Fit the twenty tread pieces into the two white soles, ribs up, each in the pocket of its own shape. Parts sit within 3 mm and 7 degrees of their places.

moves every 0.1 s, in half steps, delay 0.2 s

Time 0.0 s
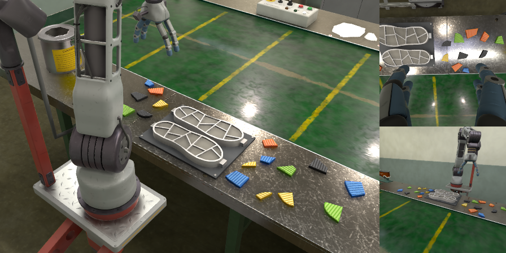C539 R475649549500600500421500562126t518426647i518574647m482574647r482426647e453560461

hold
R506502494
R516506484
R532510470496500502500
R546514458492500505500
R562518442488500509500
R575522428486500512500
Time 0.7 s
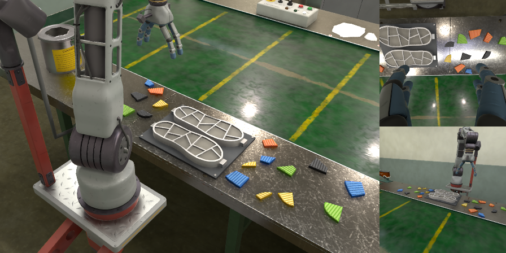C539 R479650545499600499421500562126t518426647i518574647m482574647r482426647e454560460

R585526423483500513500
R587528419481500512500
R584528422480500514500
R578524427480500514500
R566520439483500513500
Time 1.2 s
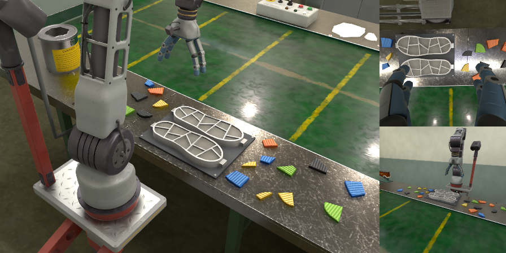C539 R499656526488598486421500562126t518426647i518574647m482574647r482426647e460560459

R553516450485498510500
R539512462490498506500
R529510475494500503500
R515504486
R508504495
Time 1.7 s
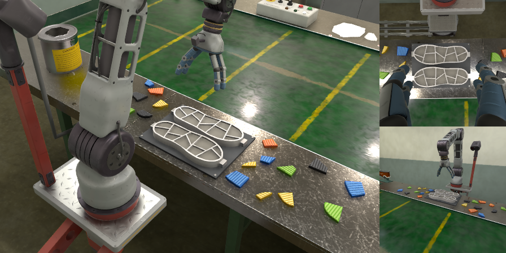C539 R513661512479594474421499561126t518426647i518574647m482574647r482426647e471563463

R501500498
hold
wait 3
Re497506498
R500498500
Re496514495
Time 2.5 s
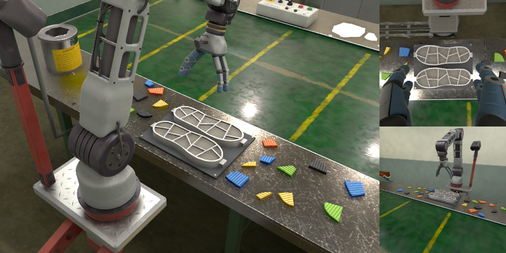C539 R514661511479594473421500561126t518426647i518574647m482574647r482426647e471563463

Re494518494
Re492524493
Re492524493
Re492528493
Re492532493
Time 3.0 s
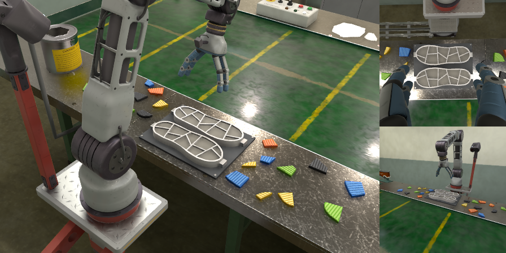C539 R514661511479594473421500561126t518426647i518574647m482574647r482426647e470567461

Re491534492
Re492536493
Re492538493
Re492540493
Re494540494
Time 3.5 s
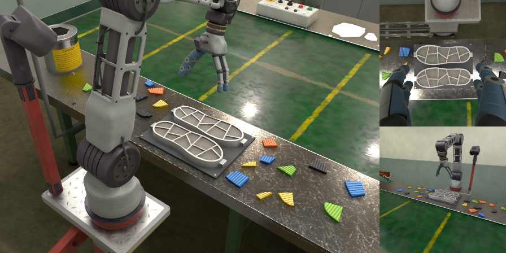C539 R514661511479594473421500561126t518426647i518574647m482574647r482426647e468577459

Re496540495
Re496540495
Re495542497
Re497542498
R502500501e497542498
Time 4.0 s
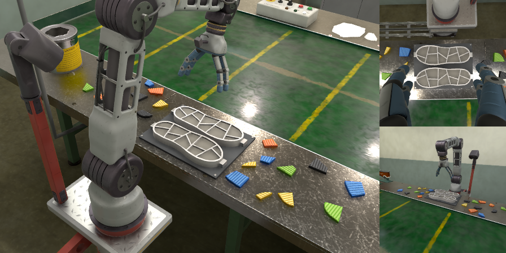C539 R514661511479594473421500561126t518426647i518574647m482574647r482426647e466587457

Re498542499
Re498544499
Re498542499
Re500536500
R500502500e500528500
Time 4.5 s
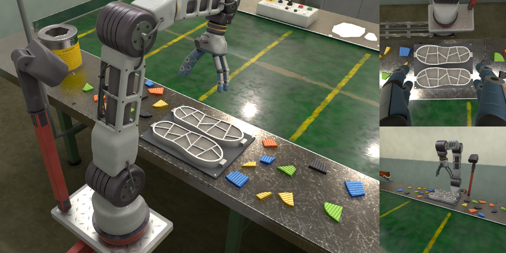C539 R514661511479594474421500561126t518426647i518574647m482574647r482426647e466598457

Re500522500
hold
Re502512501
hold
hold
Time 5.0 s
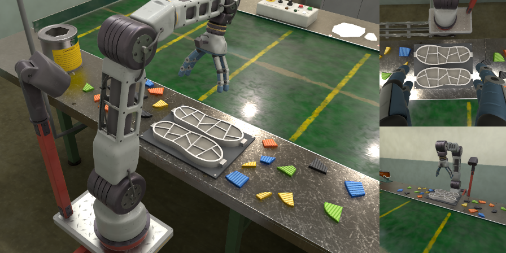C539 R514661511479594473421500561126t518426647i518574647m482574647r482426647e466603457

hold
hold
hold
R513496498t500503500i500497500m500497500r500503500
R528492496499502497500t500507500i500494500m500494500r500506500
R554492490500508496500t500509500i500491500m500491500r500509500
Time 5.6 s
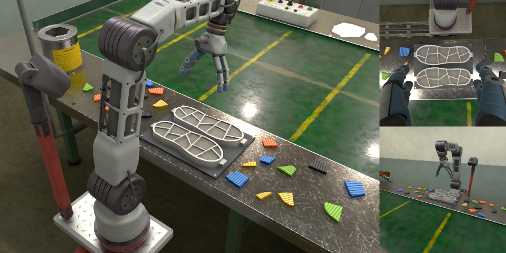C539 R514661511479594473421500561126t518426647i518574647m482574647r482426647e466604457

R575496486502512492500t500510500i500490500m500490500r500510500
R602502481503520490500t500509500i500490500m500490500r500510500
R615504478504524486500t500507500i500490500m500490500r500510500
R625510477505528484500t500505500i500489500m500489500r500511500
R625514477506528485500t500505500i500489500m500489500r500511500
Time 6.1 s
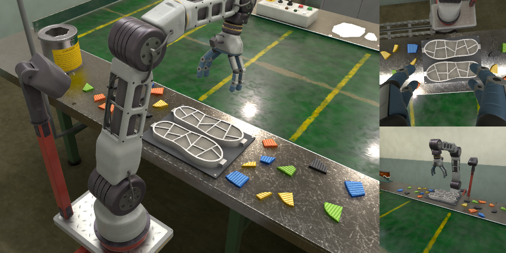C539 R529659508481595476427502568105t518440647i518561647m482561647r482439647e472605460

R625528477506528485500t500506500i500489500m500489500r500511500
R620540478506528485500t500507500i500489500m500489500r500511500
R607564480506530485500t500508500i500489500m500489500r500511500
R591586484508530486500t500508500i500489500m500489500r500511500
R563608488508530486500t500509500i500495500m500495500r500505500
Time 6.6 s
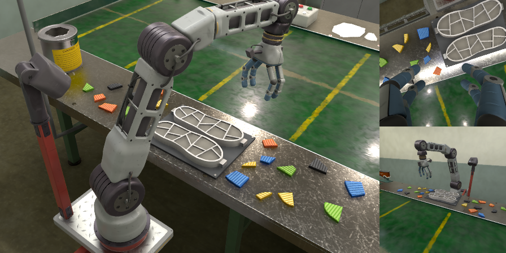C539 R561665503488598485446506584079t518449647i518544647m482544647r482456647e488611463

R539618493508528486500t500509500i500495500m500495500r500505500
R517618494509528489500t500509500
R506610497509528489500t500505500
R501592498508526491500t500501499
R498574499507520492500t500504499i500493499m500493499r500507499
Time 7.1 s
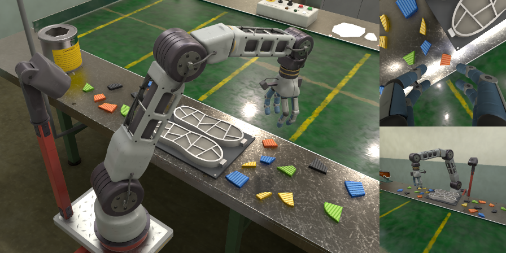C539 R577694500496600495473504596053t518464647i518534647m482534647r482466647e496614462

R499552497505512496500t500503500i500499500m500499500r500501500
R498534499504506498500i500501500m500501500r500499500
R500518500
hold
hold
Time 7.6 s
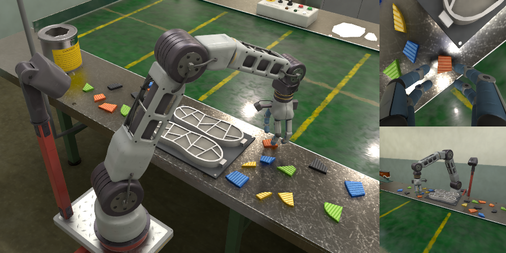C539 R577709500500600500485500599048t518468647i518531647m482531647r482469647e497614462

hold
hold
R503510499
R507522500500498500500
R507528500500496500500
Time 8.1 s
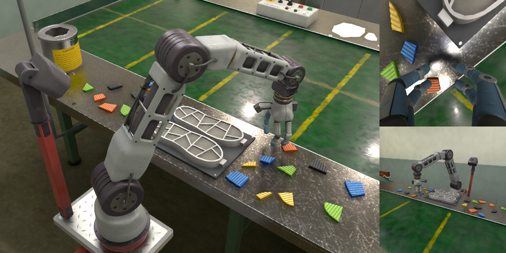C539 R577709500500600500485500599048t518468647i518532647m482532647r482468647e497614462

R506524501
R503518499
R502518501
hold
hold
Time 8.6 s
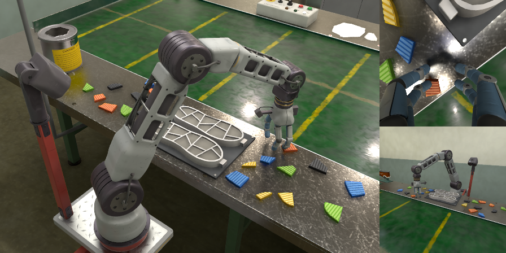C539 R578713499501600499484501599049t518468647i518532647m482532647r482469645e499615463

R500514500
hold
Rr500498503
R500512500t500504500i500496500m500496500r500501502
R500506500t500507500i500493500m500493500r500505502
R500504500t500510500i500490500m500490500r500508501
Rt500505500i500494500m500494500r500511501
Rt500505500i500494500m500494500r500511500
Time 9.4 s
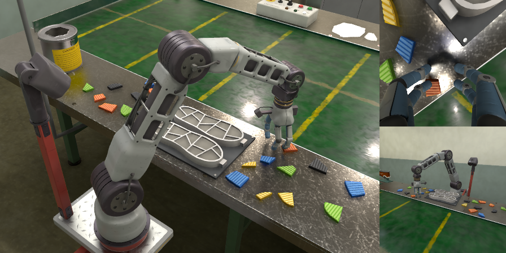C539 R578713499501600499484501599042t518472647i518529647m482529647r482469646e499615463

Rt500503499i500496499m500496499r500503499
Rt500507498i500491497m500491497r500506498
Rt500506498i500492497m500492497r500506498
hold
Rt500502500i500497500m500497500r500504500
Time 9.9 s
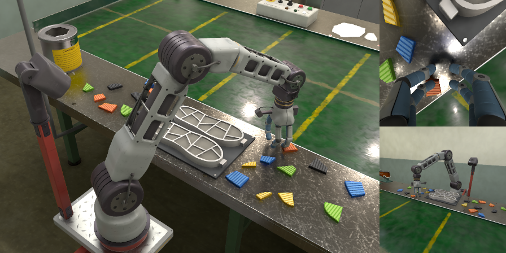C539 R578713499501600499484501599019t518482645i518517645m482517645r482477645e499615463

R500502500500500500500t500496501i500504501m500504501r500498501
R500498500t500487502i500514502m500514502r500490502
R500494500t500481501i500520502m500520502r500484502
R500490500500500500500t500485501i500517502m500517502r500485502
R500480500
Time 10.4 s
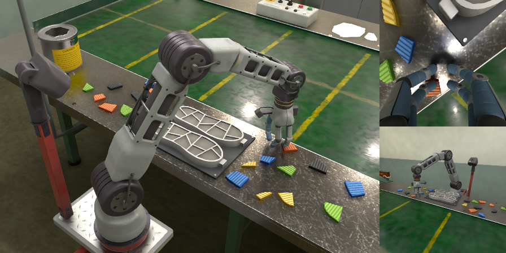C539 R578713500501600499484501599029t518476646i518522646m482522645r482476645e499615463

R500472500
R500476500i500502500m500502500r500499500
hold
hold
hold
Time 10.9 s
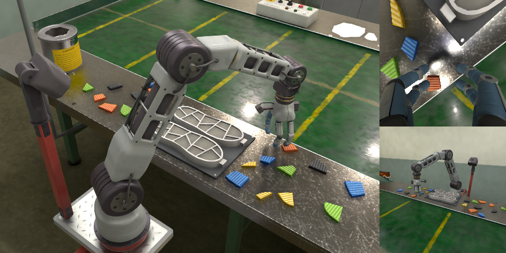C539 R578708499501600500484501599054t518465647i518535647m482535647r482464647e497614462

hold
R508494498t500503500i500497500m500497500r500503500
R517488494t500504499i500495499m500495499r500505499
R533490487500498500500t500501500i500498500m500498500r500501500
R548496482500496500500t500502500i500498500m500498500r500502500
R553504480500494500500t500500501i500500501m500500501r500500501
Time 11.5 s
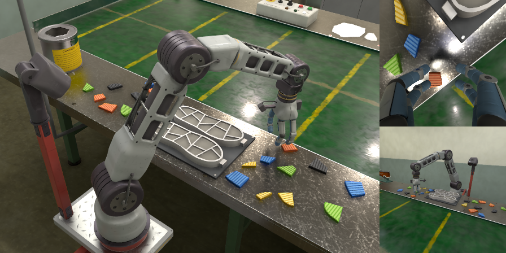C539 R582706498501600500483501599048t518468646i518532646m482532646r482467646e499615462

R545508483500494500500t500501500i500499500m500499500r500501500
R529514490t500499500i500500499m500500499
R515516495500498500500
R505510499500498500500i500501500m500501500
hold
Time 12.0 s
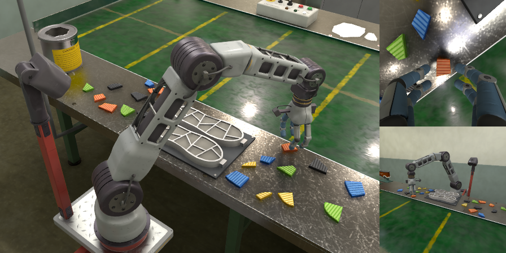C539 R591708495500600500480501598048t518468647i518532646m482532646r482468647e506619462

hold
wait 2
R503506502
R507512504
R507520504
R503522502
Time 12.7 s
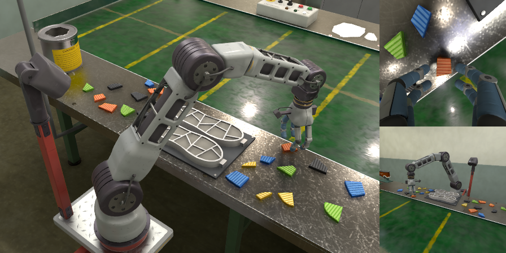C539 R592710495500600500479501598049t518467647i518533647m482533647r482468646e507620462

R500520500
R500514500
hold
R500504500
hold
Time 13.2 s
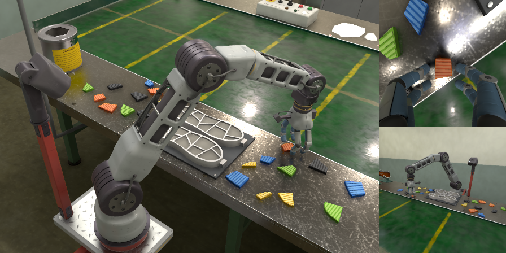C539 R592714495500600500479501598049t518467647i518533647m482533647r482468646e509621463

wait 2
Rt500504500i500497500m500497500r500503500
Rt500507500i500493500m500493500r500507500
Rt500510500i500490500m500490500r500510500
Rt500506500i500489500m500489500r500510500
Rt500506500i500495500m500495500r500505500
Rt500502500i500499500m500499500r500501500
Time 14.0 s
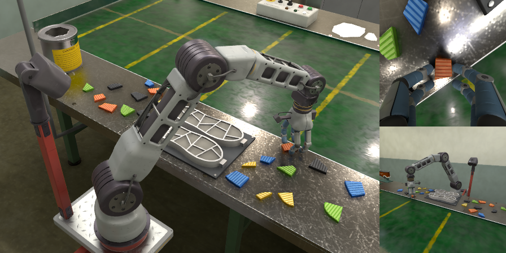C539 R592715495500600500479501598034t518476647i518525647m482525647r482475647e509621463

Rt500505498i500494498m500496498r500504498
R500500500t500506498i500492497m500494498r500506498
Rt500507498i500490497m500493498r500507498
hold
hold
hold
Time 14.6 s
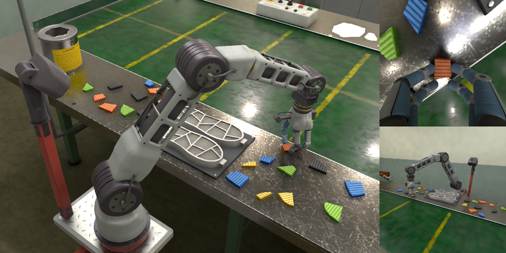C539 R592715495500600500479501598029t518478647i518523646m482517645r482484645e509621463

R500502500
R500504500
hold
hold
R500488500502502501500
R497472501502504501500
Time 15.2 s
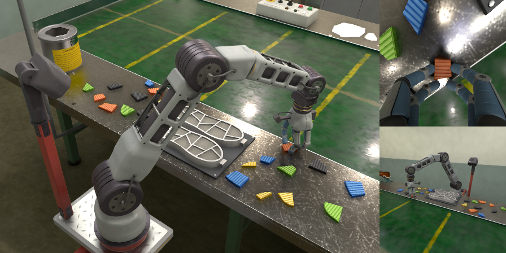C539 R592715495500600500479501598029t518478647i518523646m482514644r482486644e509622463

R489450503500512500500i500492498m500501500r500499500
R474438508500520500500
R443442518500530500500t500506498
R411456529500538500500
R391472535500544500500
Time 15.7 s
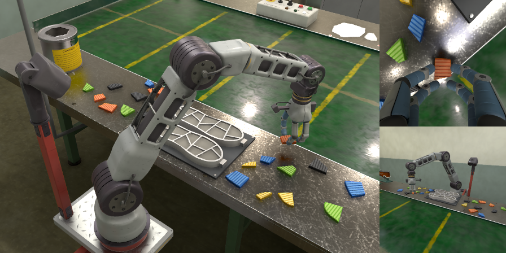C539 R587703497500600500492500600029t518478647i518523647m482515644r482485644e503617462

R383482537500544500500
R381492536500544500500
R383496537500544500500
R392500534501546503500
R403500531501544503500
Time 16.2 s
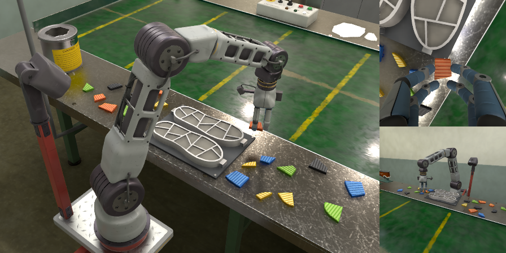C539 R558699506501600500530500595029t518478647i518523647m482515644r482485644e481607459

R420504525499538502500
R435506520500530500500
R458510512502518501500
R477512507502510501500
R491510504
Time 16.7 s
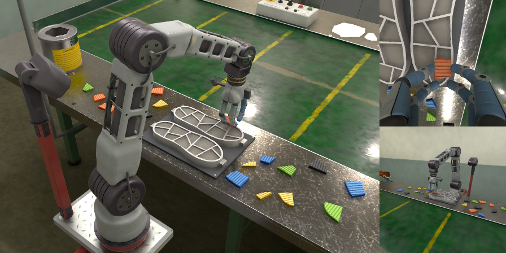C539 R539700512501600500556500583029t518478647i518523647m482515644r482485644e472605456

R496504502
hold
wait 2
R501500503500502500500
R499502506
R497508510500502500500
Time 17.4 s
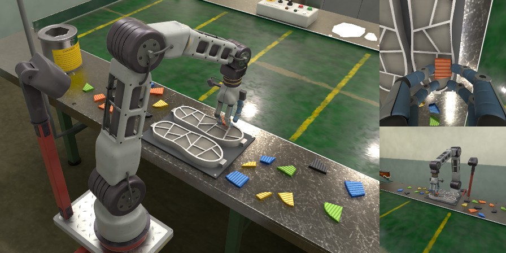C539 R537702513500600500558500582029t518478647i518523647m482515644r482485644e470604456

R497512510500502500500
R497514505
R499512502
R500508500
R500506500
